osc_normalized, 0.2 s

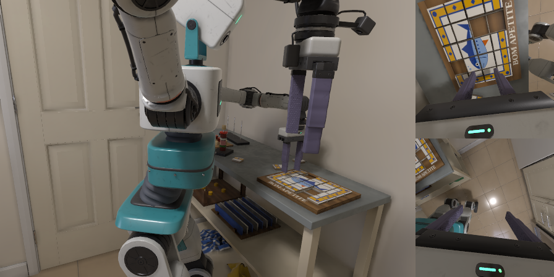R 312 -311 318, 0 0 -100, 0 -100 0, 128. L 437 215 58, 0 0 -100, -86 -50 0, 54. Base. Camera 177 -799 433, -8 96 -26, 100 9 4

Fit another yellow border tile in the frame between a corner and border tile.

[0.000, 0.000, 0.000, 0.000, 0.000, 0.000, -1.00, -0.040, 0.317, 0.005, 0.000, -0.003, -0.227, 0.16, 0.000, 0.000, 0.000]
